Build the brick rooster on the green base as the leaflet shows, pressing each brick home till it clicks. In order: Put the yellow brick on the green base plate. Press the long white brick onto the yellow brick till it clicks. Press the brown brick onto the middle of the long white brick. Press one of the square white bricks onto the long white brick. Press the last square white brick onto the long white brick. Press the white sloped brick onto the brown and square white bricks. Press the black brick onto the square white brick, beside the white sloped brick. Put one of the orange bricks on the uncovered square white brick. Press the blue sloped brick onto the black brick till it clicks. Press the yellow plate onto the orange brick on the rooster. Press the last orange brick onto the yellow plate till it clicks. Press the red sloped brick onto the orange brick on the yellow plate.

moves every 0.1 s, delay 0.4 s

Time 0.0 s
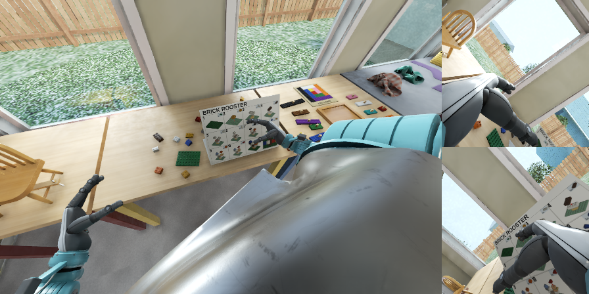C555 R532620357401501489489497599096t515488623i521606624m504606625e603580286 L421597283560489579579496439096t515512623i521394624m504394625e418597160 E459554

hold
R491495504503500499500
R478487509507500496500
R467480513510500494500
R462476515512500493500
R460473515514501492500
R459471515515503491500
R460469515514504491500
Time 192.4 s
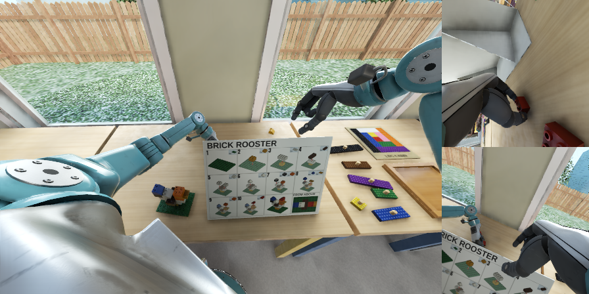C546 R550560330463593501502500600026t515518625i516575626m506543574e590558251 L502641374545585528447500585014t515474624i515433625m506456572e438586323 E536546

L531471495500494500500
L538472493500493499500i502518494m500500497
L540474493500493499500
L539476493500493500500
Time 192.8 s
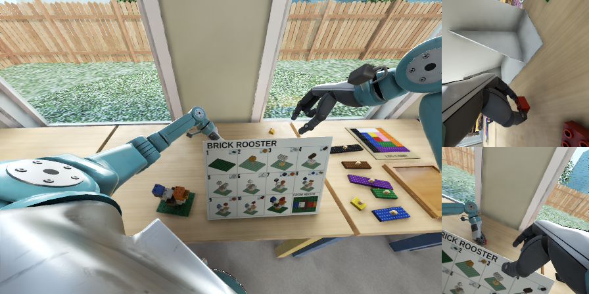C546 R550560330463593501502500600026t515518625i516575626m506543574e590558251 L506632373544585529445500583014t515474624i516433626m506456569e436585323 E536546

L537478493500494500500m500500497
L531481495500495499500
L523486496500497499500
L512492498m500499499
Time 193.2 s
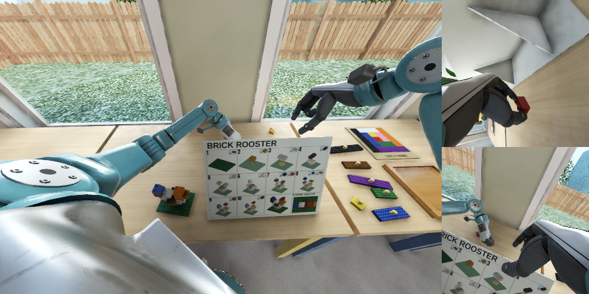C546 R550560330463593501502500600026t515518625i516575626m506543574e590558251 L524620370540585534436499576014t515474625i515433625m507456566e442584324 E536546

L504497500500499500500
hold
hold
hold
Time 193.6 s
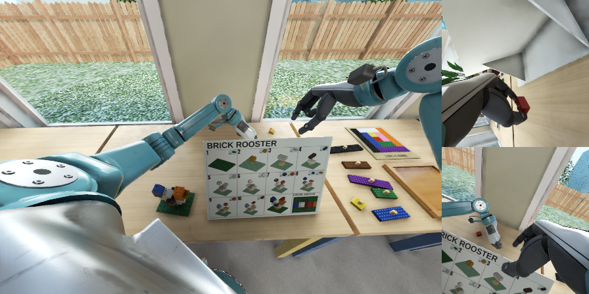C546 R550560330463593501502500600026t515518625i516575626m506543574e590558251 L532615369539585536433500574014t515474625i515433625m507456563e448583325 E536546

B500499504
B499497510
B499494516
B499491523
B499488530
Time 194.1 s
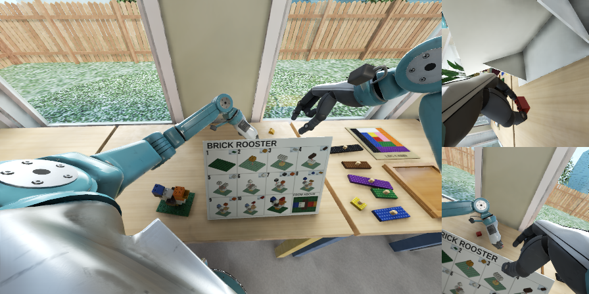C546 R550560330463593501502500600026t515518625i516575626m506543574e590558251 L533614369539585536432500573014t515474625i515433625m507455563e448583325 E536546

B499486536
B499484542
B499482548
B499480553
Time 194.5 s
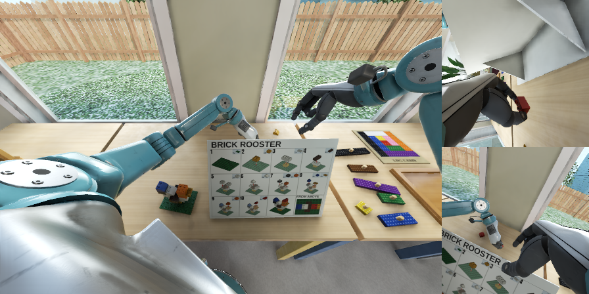C546 R550560330463593501502500600026t515518625i516575626m506543574e590558251 L533614369539585536432500573014t515474625i515433625m507455563e448583325 E536546

B499478558
B499476563
B499474567
B499473571
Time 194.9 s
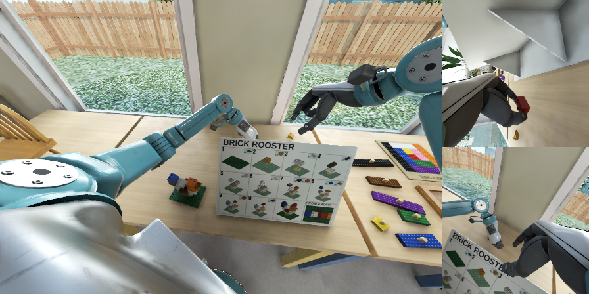C546 R550560330463593501502500600026t515518625i516575626m506543574e590558252 L533614369539585536432500573014t515474625i515433625m507455563e446583324 E536546

B499472574
B499471577
B499470579
B499469581
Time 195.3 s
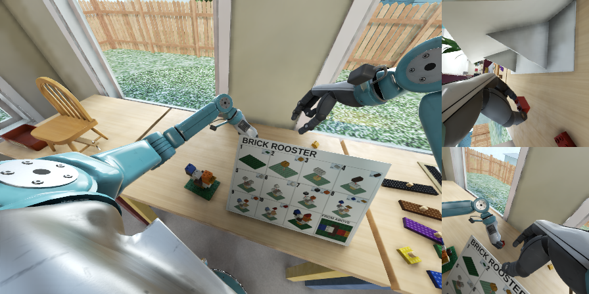C546 R550560330463593500502500600026t515518625i516575626m506543574e590558253 L533614369539585536432500574014t515474625i515433625m507455563e446583323 E536546

B499469582
B499469582
B499469582
B499469582
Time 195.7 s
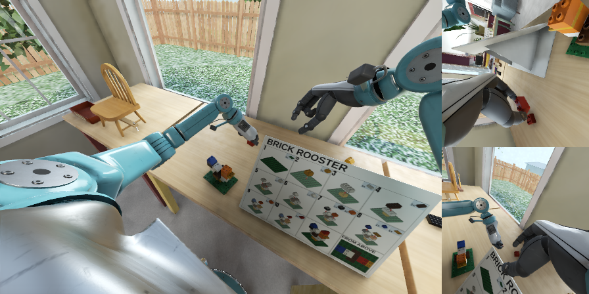C546 R550560330463593500502500600026t515518625i516575626m506543574e590558251 L533614369539585536432500574014t515474625i515433625m507455563e448583325 E536546

B499470580
B499470578
B499471576
B499472574
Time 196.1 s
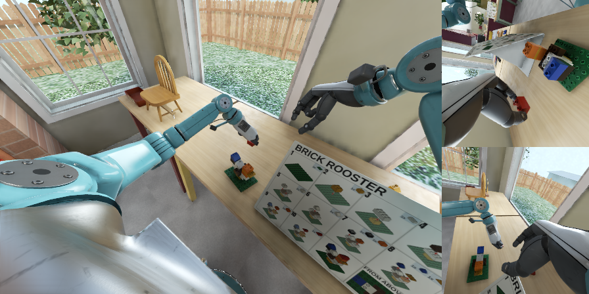C546 R550560330463593500502500600026t515518625i516575626m506543574e590558253 L533614369539585536432500574014t515474625i515433625m507455563e446583323 E536546

B499473570
B499475566
B498477562
B498478558
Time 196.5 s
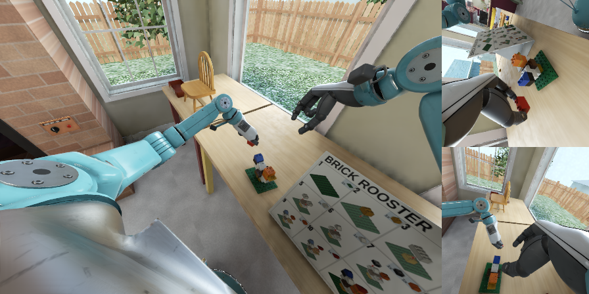C546 R550560330463593500502500600026t515518625i516575626m506543574e590558251 L533614369539585536432500574014t515474625i515433625m507455563e448583326 E536546

B499480553
B499482547
B499485541
B499487535
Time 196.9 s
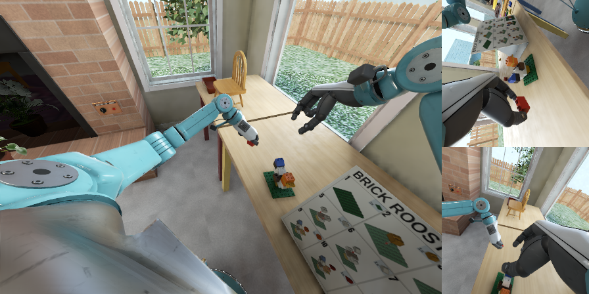C546 R550560330463593500502500600026t515518625i516575626m506543574e590558252 L533614369539585536432500574014t515474625i515433625m507455563e446583324 E536546

B499489528
B499492522
B500494515
B500497509
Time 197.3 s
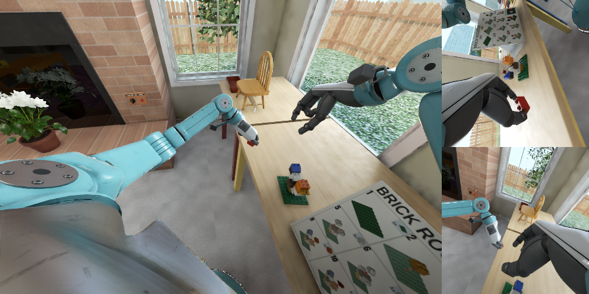C546 R550560330463593501502500600026t515518625i516575626m506543574e590558252 L533614369539585536432500574014t515474625i515433625m507455563e447583325 E536546

hold
hold
hold
hold
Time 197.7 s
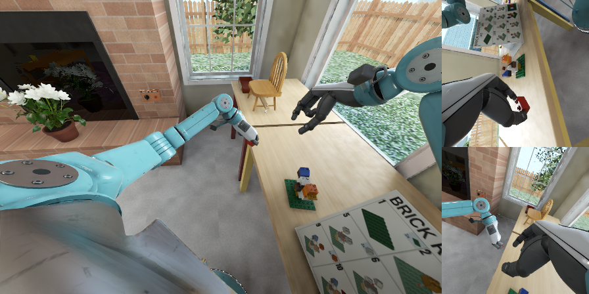C546 R550560330463593501502500600026t515518625i516575626m506543574e590558251 L533614369539585536432500574014t515474625i515433625m507455563e448583325 E536546

L511500488500497500500
L522500475500494500500
L530500465500490500500
L535500460500487500500
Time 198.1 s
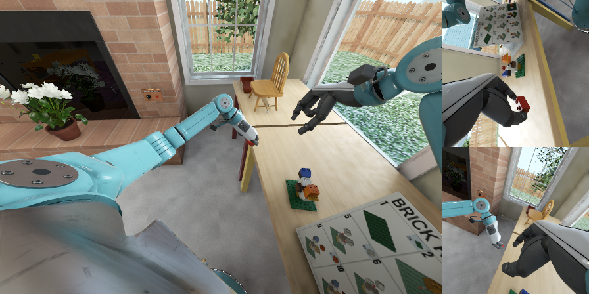C546 R550560330463593501502500600026t515518625i516575626m506543574e590558251 L533614369539585536432500574014t515474625i515433625m507455563e448583325 E536546

L537499458500485500500
L537497458499484500500
L536495457499483500500
L535494457500482500500
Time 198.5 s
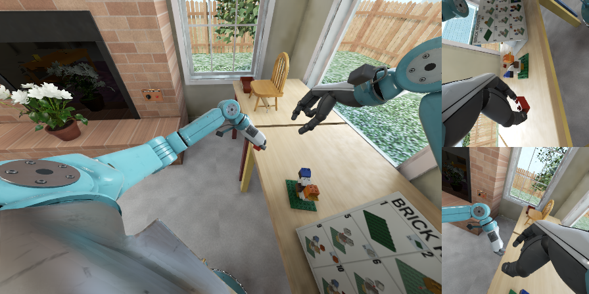C546 R550560330463593501502500600026t515518625i516575626m506543574e590558251 L544614356533585541423500563014t515474625i515433625m507455563e451588321 E536546

L535492457500482500500
L534490457500483500500e539503482
L534489458500484500500e540498482
L532490460500486499500
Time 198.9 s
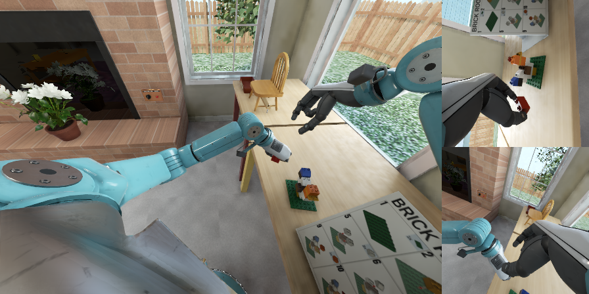C546 R550560330463593501502500600026t515518625i516575626m506543574e590558251 L557613340524585547411500546014t515474625i515433625m507455563e462594314 E536546

L528493464500489499500
L522497471500492500500e527494484
L514504482500495500500e515494494
L507510492e504497500
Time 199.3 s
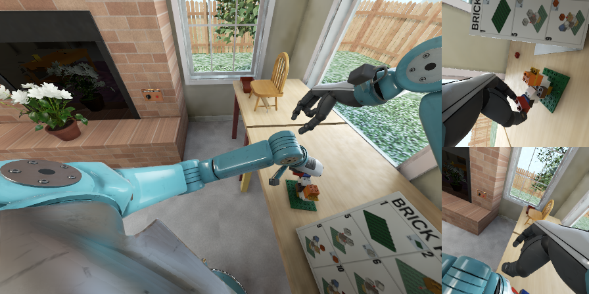C546 R550560330463593501502500600026t515518625i516575626m506543574e590558251 L572609322512585551403500523014t515474625i515433625m507455563e479594305 E536546

L502511497e499499503
L500509500500500500500e497498505
L500505500e498497506
L500502500e499496506
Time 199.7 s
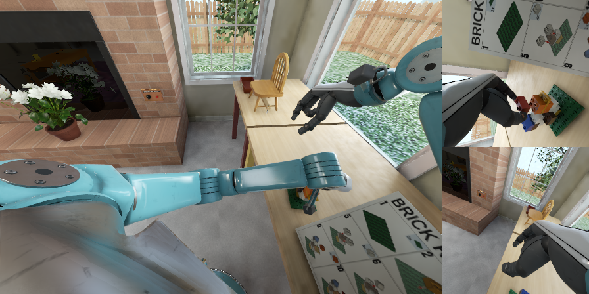C546 R550560330463593501502500600026t515518625i516575626m506543574e590558251 L580610311506585552401500512014t515474625i515433625m507455563e487592301 E536546

Le500497505
hold
hold
hold
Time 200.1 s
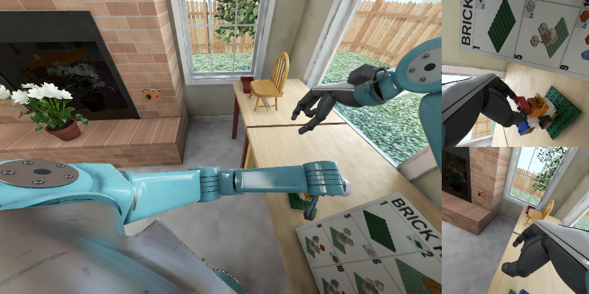C546 R550560330463593501502500600026t515518625i516575626m506543574e590558251 L580612311506585552401500512014t515474625i515433625m507455563e486591304 E536546

L499501503499499500500
L498502505499498500500
L498503504500498500500
L499503501
hold
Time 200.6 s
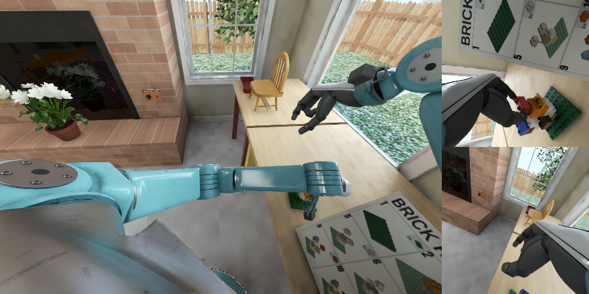C546 R550560330463593501502500600026t515518625i516575626m506543574e590558251 L580612311506585552401500512014t515474625i515433625m507455563e486591304 E536546

L500502500
L500502500
L500502500
L500502500
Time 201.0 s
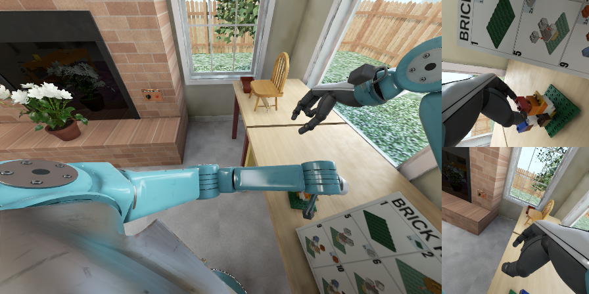C546 R550560330463593501502500600026t515518625i516575626m506543574e590558251 L579613312505585552400500510014t515474625i515433625m507455563e485591304 E536546

L500503500
hold
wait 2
L500500500
L500499500
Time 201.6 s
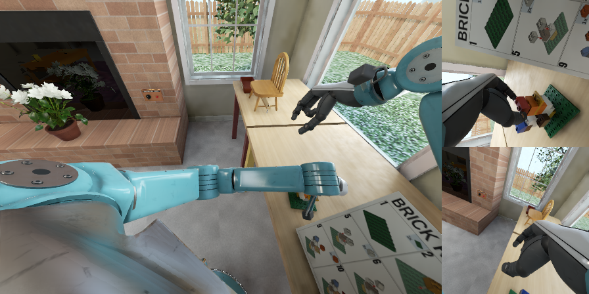C546 R550560330463593501502500600026t515518625i516575626m506543574e590558251 L579614312506585552400500510014t515474625i515433625m507455563e485591304 E536546

L501498500t503481494
L501498499
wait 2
L500502500
hold
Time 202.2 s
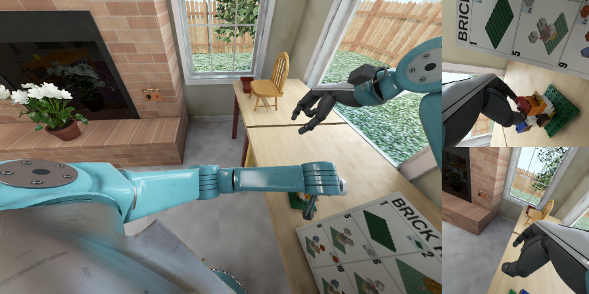C546 R550560330463593501502500600026t515518625i516575626m506543574e590558251 L579613312505585552400500510014t516474624i515433625m507455563e486591304 E536546

L500502500
L500502500
hold
L500503501
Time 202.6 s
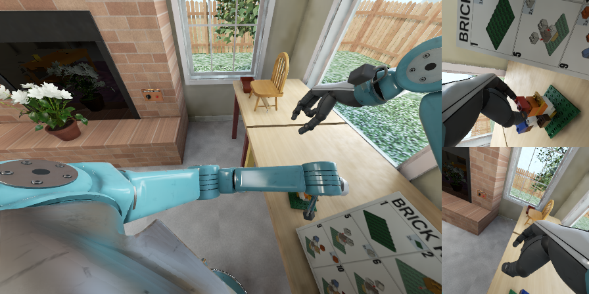C546 R550560330463593501502500600026t515518625i516575626m506543574e590558251 L579613312505585552401500510014t516473624i515433625m507455563e486591304 E536546

hold
hold
hold
L500500501
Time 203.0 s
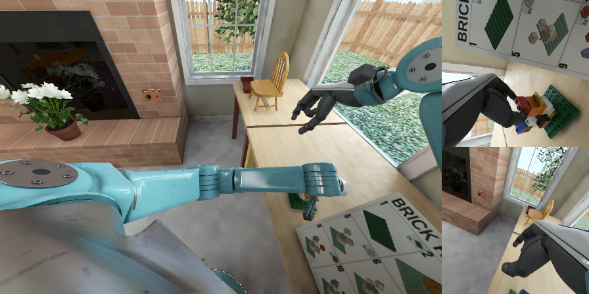C546 R550560330463593501502500600026t515518625i516575626m506543574e590558251 L580614312505585552401500510014t516473624i515433625m507455563e486591304 E536546

L500499501500501501500
L499498501500502500500
L499498501500503500500
hold
L500500500
L500502500
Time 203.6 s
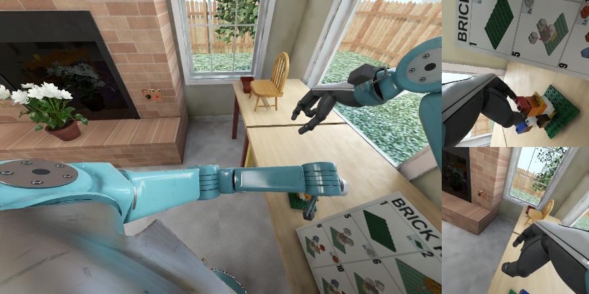C546 R550560330463593501502500600026t515518625i516575626m506543574e590558251 L579613312505585552401499511014t516473624i515433625m507455563e485591304 E536546

L500502500
L500502500
L500502500
L500502500
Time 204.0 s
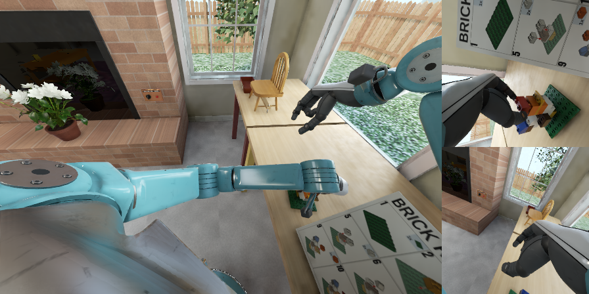C546 R550560330463593501502500600026t515518625i516575626m506543574e590558251 L579613312507585552401500513014t516473624i515433625m507455563e485591305 E536546

hold
L500502500
hold
hold
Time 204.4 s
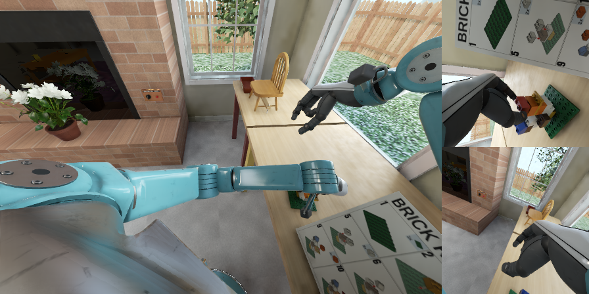C546 R550560330463593501502500600026t515518625i516575626m506543574e590558251 L579614312507585552401500513014t516473624i515433625m507455563e485591305 E536546

L500503500t501477493i503523493
L500505500t502476492i504524492
L499506500
L499507501
L499508501
L499507501
hold
